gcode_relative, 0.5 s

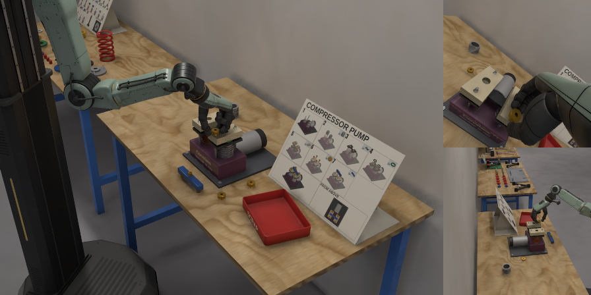R 515 147 188, -1 0 -100, 60 80 -1, 28, tips 19 33 148, 30 80 149, 8 80 149, -13 52 68. Base. Camera 1029 -1315 1103, -27 80 -54, 95 31 -1

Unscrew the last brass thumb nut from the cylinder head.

G91 G1 X0.1 Y0.0 Z0.5 A0.0 B0.2 C-34.1 S33.8
M100 (thumb) 0.7 -2.8 1.1
M100 (index) 0.0 3.0 1.2
M100 (middle) 0.0 2.3 0.6
M100 (ring) 0.1 -3.6 10.9
